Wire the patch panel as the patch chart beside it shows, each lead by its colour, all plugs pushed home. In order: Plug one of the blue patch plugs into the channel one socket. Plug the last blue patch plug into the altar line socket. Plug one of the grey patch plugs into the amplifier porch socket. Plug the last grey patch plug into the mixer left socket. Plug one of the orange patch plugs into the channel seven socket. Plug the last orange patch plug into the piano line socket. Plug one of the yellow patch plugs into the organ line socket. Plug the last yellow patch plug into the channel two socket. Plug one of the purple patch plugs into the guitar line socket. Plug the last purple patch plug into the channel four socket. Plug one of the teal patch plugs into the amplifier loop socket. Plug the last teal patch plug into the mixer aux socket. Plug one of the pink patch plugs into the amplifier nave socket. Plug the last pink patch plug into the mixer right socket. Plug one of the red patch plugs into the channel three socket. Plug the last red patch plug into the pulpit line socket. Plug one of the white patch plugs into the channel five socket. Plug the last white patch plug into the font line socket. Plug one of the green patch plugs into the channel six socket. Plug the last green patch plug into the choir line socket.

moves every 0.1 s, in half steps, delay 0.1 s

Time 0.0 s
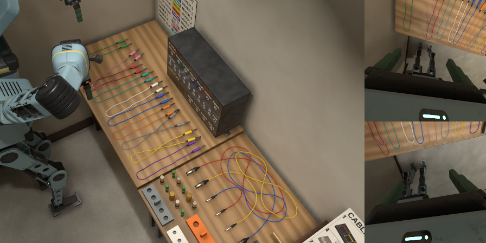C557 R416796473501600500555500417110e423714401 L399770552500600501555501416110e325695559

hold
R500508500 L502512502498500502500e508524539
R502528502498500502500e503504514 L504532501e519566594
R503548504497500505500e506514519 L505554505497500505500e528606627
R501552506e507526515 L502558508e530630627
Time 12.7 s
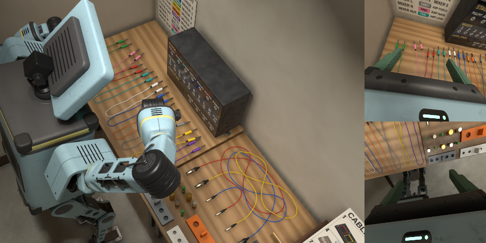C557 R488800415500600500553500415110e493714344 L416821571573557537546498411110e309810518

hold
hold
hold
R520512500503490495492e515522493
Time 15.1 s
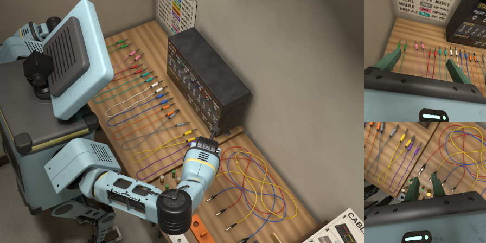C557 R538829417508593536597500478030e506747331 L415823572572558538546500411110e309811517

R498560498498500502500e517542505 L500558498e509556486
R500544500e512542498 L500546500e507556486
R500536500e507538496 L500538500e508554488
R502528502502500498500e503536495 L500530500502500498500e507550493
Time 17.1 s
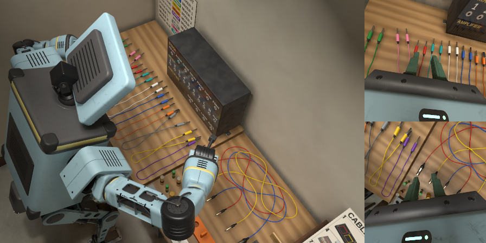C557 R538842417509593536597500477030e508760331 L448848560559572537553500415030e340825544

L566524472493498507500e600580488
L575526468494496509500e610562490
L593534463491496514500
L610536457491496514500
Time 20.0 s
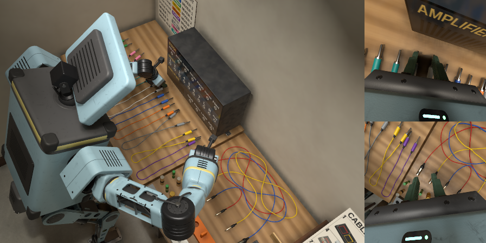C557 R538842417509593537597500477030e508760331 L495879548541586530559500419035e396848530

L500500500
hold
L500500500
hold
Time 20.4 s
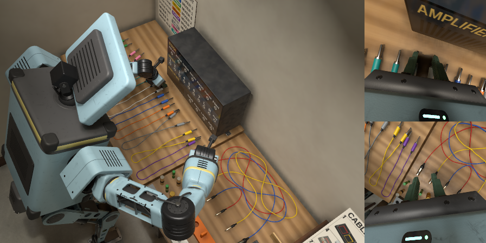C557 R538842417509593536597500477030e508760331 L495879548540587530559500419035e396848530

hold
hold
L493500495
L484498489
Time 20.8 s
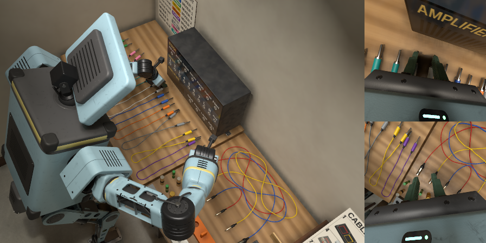C557 R538842417509593537597500477030e508760331 L494879548540586530559500419035e396848530

L469498478
L457500468
L445502460
L438502453
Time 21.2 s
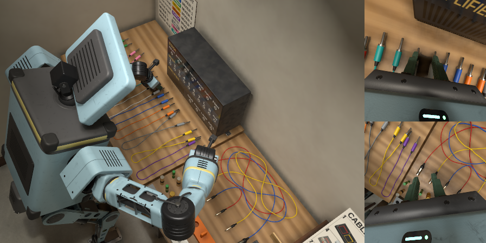C557 R538842417509593537597500477030e508760331 L487878543541586530559500419035e391849530

L431502451
L428504447
L430504449
L433504450e446504497
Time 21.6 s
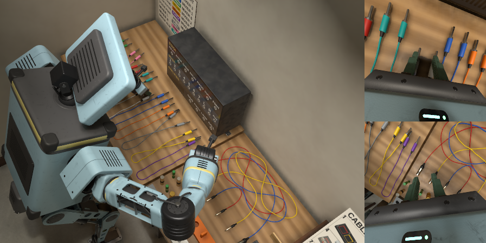C557 R538842417509593537597500477030e508760331 L471877531542586530559499420035e375853528

L440506457
L452506467
L471504477
L483502487
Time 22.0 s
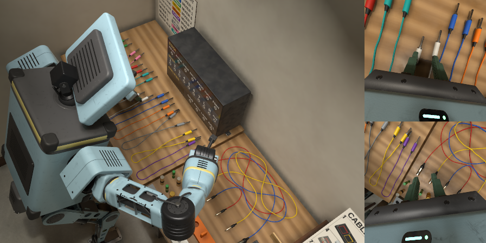C557 R538842417509593537597500477030e508760331 L461877523541586530559500419035e367854527

L493502495
hold
hold
hold
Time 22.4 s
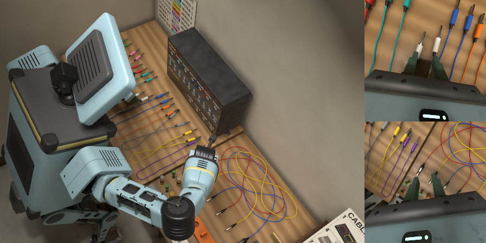C557 R538842417509593537597500477030e508760331 L460878523540586530559500420035e367854527

hold
hold
L500472500500500500495
L506444501
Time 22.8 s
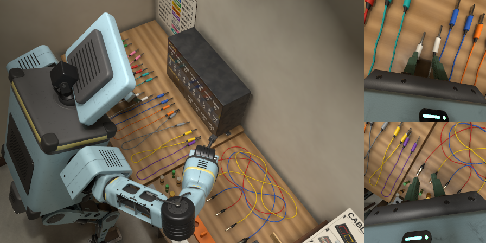C557 R538842417509593537597500477030e508760331 L460877523540587530559500420035e367854527

L538430509502502498500
L575436516503504495500
L604458522505506493500
L615484524505506493500
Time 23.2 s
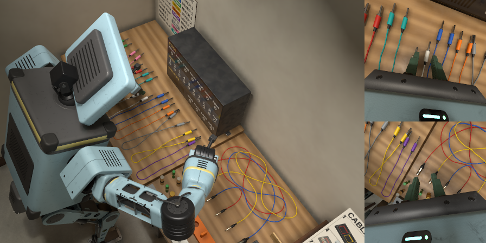C557 R538842417509593536597500477030e508760331 L471863525543585530558500418030e379852529

L602516522503504493500
L580540521503504495500e539494492
L548558515e513502493
L523558512
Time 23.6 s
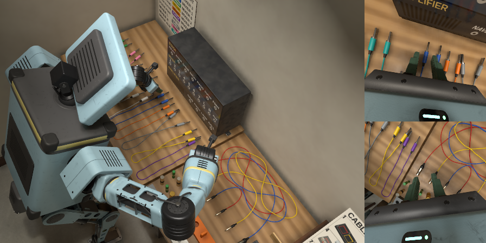C557 R538842417509593537597500477030e508760331 L492869530547583531555500416030e394851527

L505542505
hold
L500502500
hold
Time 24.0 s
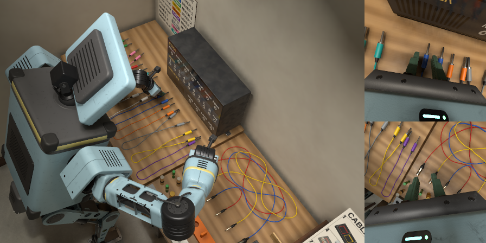C557 R538842417509593537597500477030e508760331 L493874531547583531555500416030e393852526

L500502500500500498494
L500504498502502498500
L499508496502504498500
L499512494500506500500
L499512496500506500500
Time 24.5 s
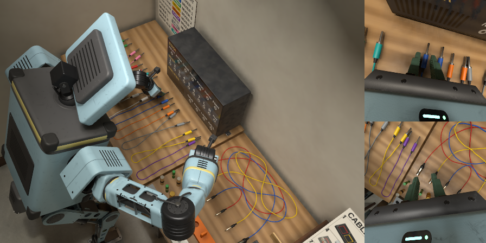C557 R538842417509593537597500477030e508760331 L493875530549582531554500416024e392852526

L502510498
L500512498
L500512500
L500512500
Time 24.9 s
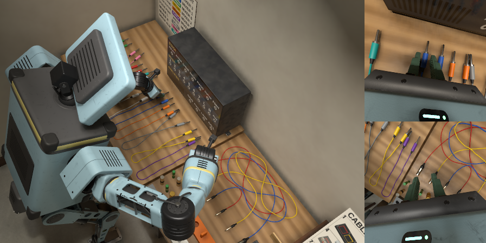C557 R538842417509593537597500477030e508760331 L493878530550582529551500414024e391853526

L500512500
L500512498
L500512500
L500512500
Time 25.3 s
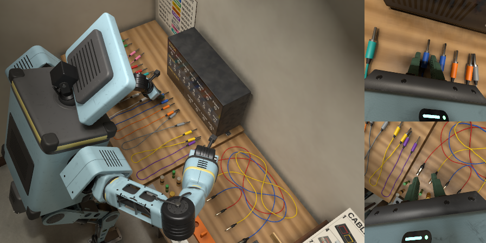C557 R538842417509593537597500477030e508760331 L493881530550582530551500414024e391853525

L500500500
hold
hold
hold
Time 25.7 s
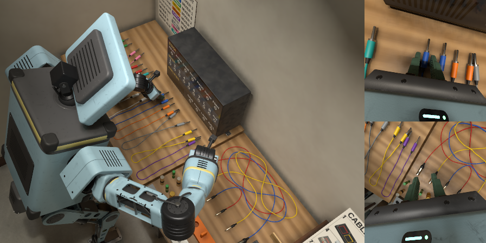C557 R538842417509593537597500477030e508760331 L493881530550582529551500414024e391853525

hold
hold
L500500500500500500476
hold
hold
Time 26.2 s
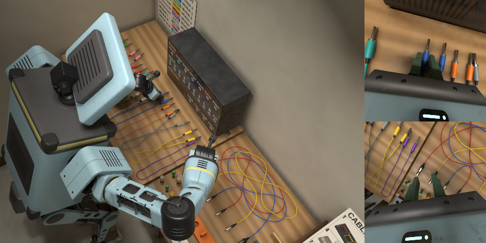C557 R538842417509593537597500477030e508760331 L493881530550582529551500414013e391853525

hold
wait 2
L500472500
L500442502
L497420505
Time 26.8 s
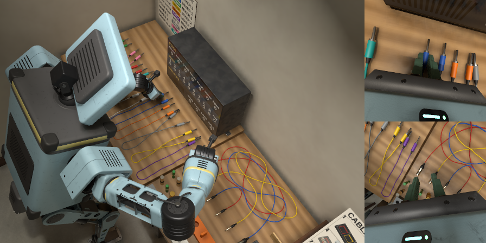C557 R538842417509593537597500477030e508760331 L493876530550582529551500414013e392852526

L490410510500498500500
L477404525
L463404540500496500500
L455410552
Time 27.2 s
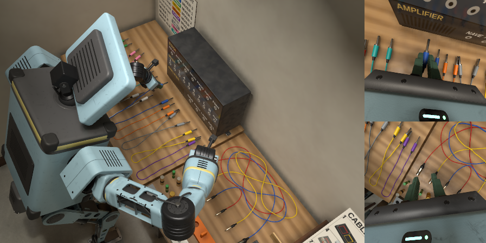C557 R538842417509593537597500477030e508760331 L489857533550581530552500415012e394847532

L459426559500496502500
L488464560
L519504555e505482515
L537526543500498500500e511490506
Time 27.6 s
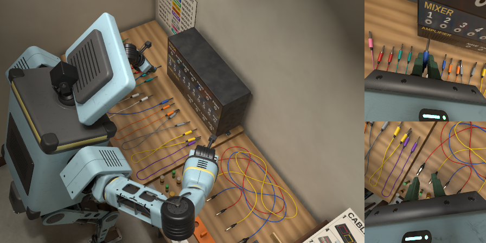C557 R538842417509593537597500477030e508760331 L483845544548582531554500416012e392843538

L539532531
L524522516
hold
hold
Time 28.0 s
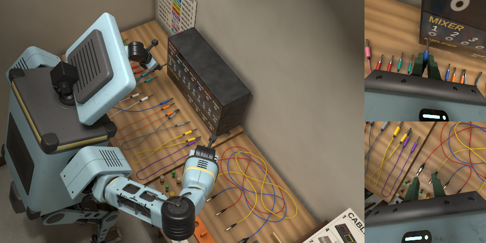C557 R538842417509593536597500477030e508760331 L490851551548582531555500416012e395841538

hold
L505500497
L511498496
L516498501
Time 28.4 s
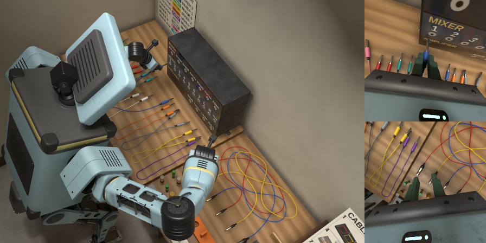C557 R538842417509593537597500477030e508760331 L490850551548582532555500416012e396841538

L518500509
L519500513
L521500514
L524500516
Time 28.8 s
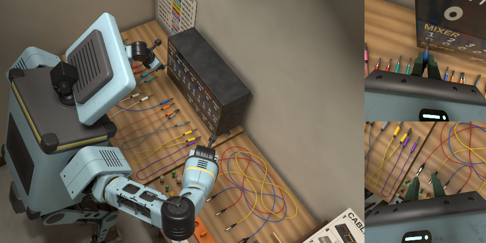C557 R538842417509593537597500477030e508760331 L494851552548582531555500416013e399840537

L526498515
L526498517
L528500517
L528500519
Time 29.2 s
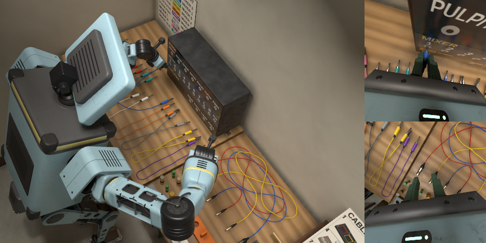C557 R538842417509593537597500477030e508760331 L498850555547583531554500416013e403838537

L526498517
hold
L515498511
L509498506
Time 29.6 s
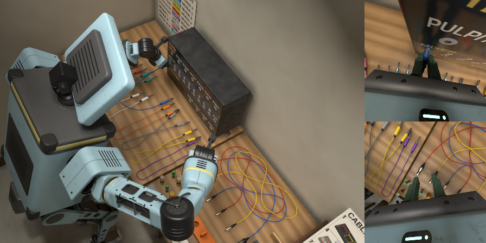C557 R538842417509593537597500477030e508760331 L500851556546583530554500416013e404838537

L503498504
L502498502
hold
hold
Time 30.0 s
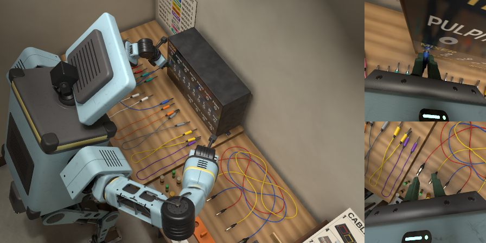C557 R538842417509593537597500477030e508760331 L500851556547583531554500416013e403838537

L500500500500500500500
hold
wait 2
L500500500500500500517
hold
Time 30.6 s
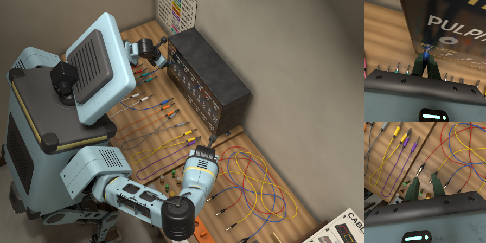C557 R538842417509593537597500477030e508760331 L500851556547583531554500416014e403838537

hold
hold
L495492497502500498500
L486470491502498498500
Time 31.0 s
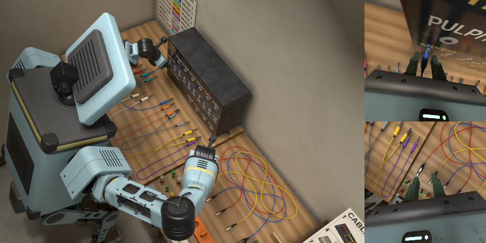C557 R538842417509593537597500477030e508760331 L500851556547583531554500416030e403838537

L478460474502494498500
L479474445500486500500
L483504418500478500500
L495534403500470500500
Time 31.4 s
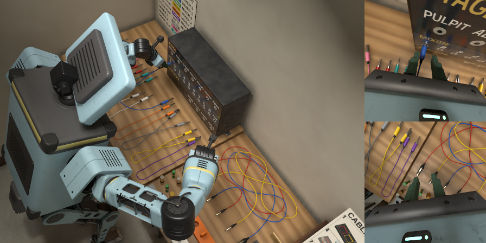C557 R538842417509593537597500477030e508760331 L495845547546582535560500420030e404841534

L506556397502466500500
L508566398502466500500
L509570413502468500500
L509576441500476500500
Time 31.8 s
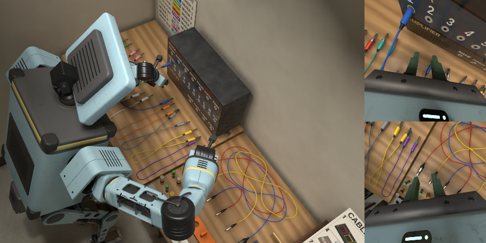C557 R538842417509593536597500477030e508760331 L496855528538581544576500435030e409847523

L511576471500486500500e500518467
L508570498500492500500e491512487
L508552509
L503528505
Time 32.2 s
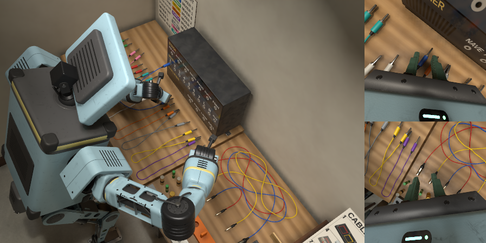C557 R538842417509593536597500477030e508760331 L498872521531581549584500446030e410852514

hold
hold
hold
L500502498500512500500
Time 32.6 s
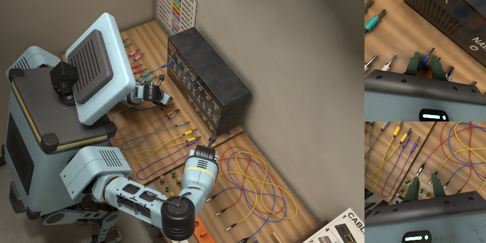C557 R538842417509593537597500477030e508760331 L499874521532581549584500446030e410853514

L499502496500528500500
L497504496498542500500
L497504496498550502500
L497504496498546502500
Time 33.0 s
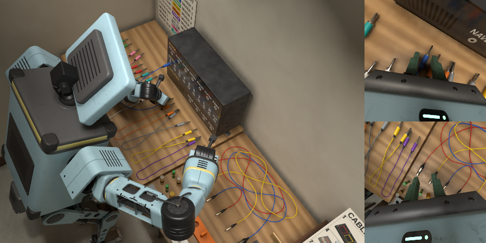C557 R538842417509593537597500477030e508760331 L498875521542581540569500428030e403853520

L497504496498536500500
L500502498498520500500
hold
L500500500
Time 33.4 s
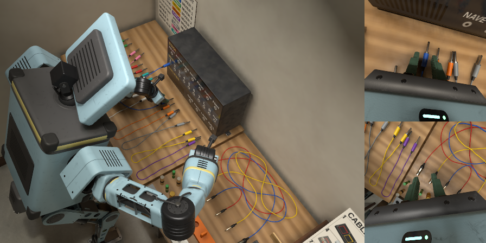C557 R538842417509593537597500477030e508760331 L498875520549582530552500415030e399852524

hold
L500500500500500500495
L500504500
L502508498e497498505
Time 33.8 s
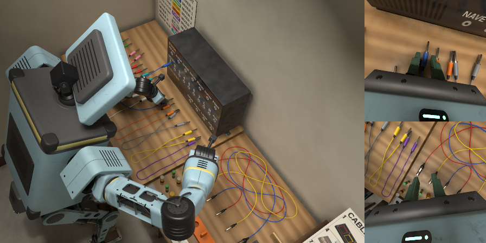C557 R538842417509593537597500477030e508760331 L498875520549582530552500415025e399852524

L502512498500502500500
L502512500
L500514500
L500512498
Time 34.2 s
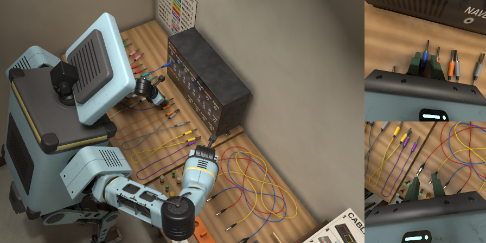C557 R538842417509593537597500477030e508760331 L498878520549582529551500414025e399852524

L500510498
L500510500
L500512500
L500512500
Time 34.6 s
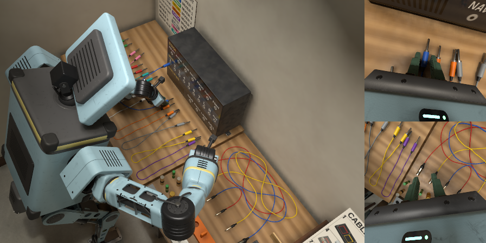C557 R538842417509593537597500477030e508760331 L498880520549582529551500414025e398852524

L500512500
L500500500
hold
hold
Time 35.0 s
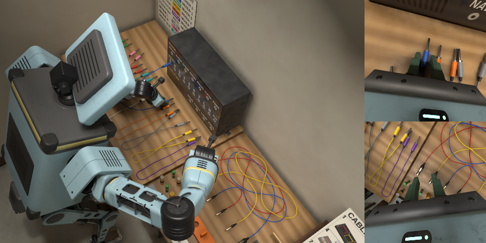C557 R538842417509593537597500477030e508760331 L498880520549582529551500414025e398852523

hold
hold
hold
L500500500500500500476
hold
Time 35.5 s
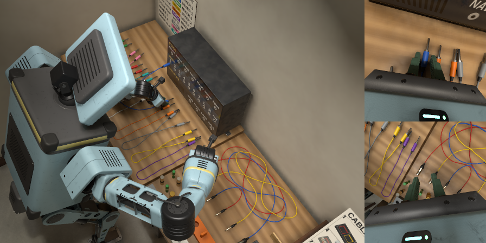C557 R538842417509593537597500477030e508760331 L498880520549582529551500414024e398852523

hold
hold
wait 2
L500474500
L500446500
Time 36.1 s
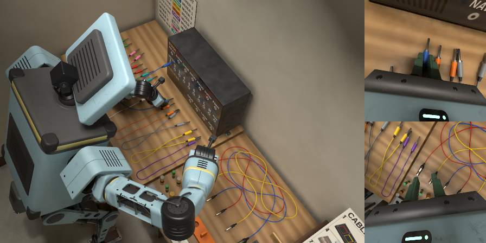C557 R538842417509593537597500477030e508760331 L498880520549582529551500414013e398852524

L498422498
L491412494498498502500
L473408485494498509500
L454410477491500516500e529474514
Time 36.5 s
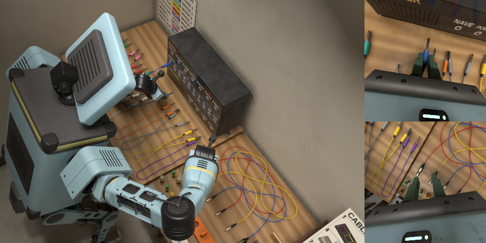C557 R538842417509593537597500477030e508760331 L496863519548583529552500414013e403848526

L446422474489500518500e529474513
L444432475489498518500e526464527
L446432476489498516500e521420571
L446416486491498514500e515372605
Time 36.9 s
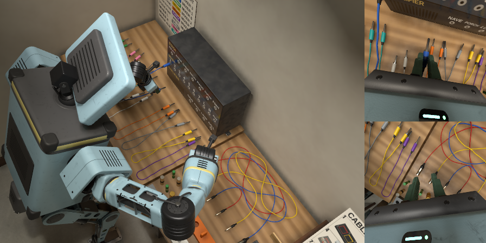C557 R538842417509593537597500477030e508760331 L485847513538590522552499415013e408838534

L447406499493498514500e507358596
L461414508496498509500e503386565
L481424518500496500500e497410544
L502428532504496491500e488412539
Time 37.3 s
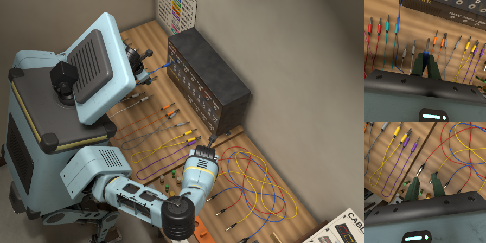C557 R538842417509593537597500477030e508760331 L475829513532593520553500415013e409814550

L521432543507498486500e481408537
L538462545511498484500e477428529
L550494545511498482500e481458518
L560516543511500482500e489490506
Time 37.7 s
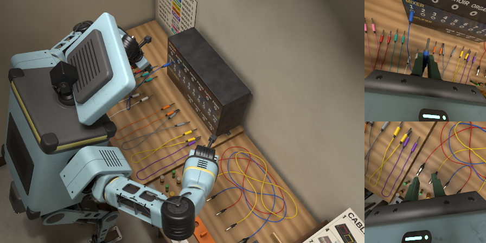C557 R538842417509593537597500477030e508760331 L481818522540587527555501416013e405798555

L564528542509500484500e498512498
L559536539506500489500
L552542534
L547538529504502497500
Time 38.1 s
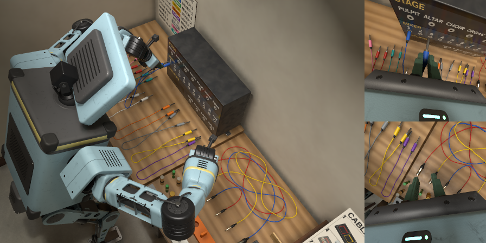C557 R538842417509593537597500477030e508760331 L492823529548582531555500416013e405800555

L537532523
L519518513
L505506503
hold
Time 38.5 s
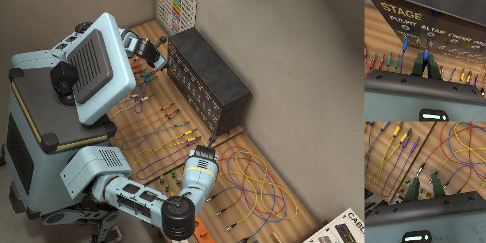C557 R538842417509593537597500477030e508760331 L500829534549581532554500416013e407803554

hold
L502502500
L506502499498504500500
L511502502
L514500509
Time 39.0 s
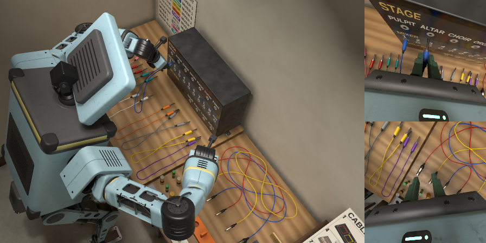C557 R538842417509593537597500477030e508760331 L501829534549581530553500415013e407804553

L519500513
L523500514
L524500516502500500500
L524500516
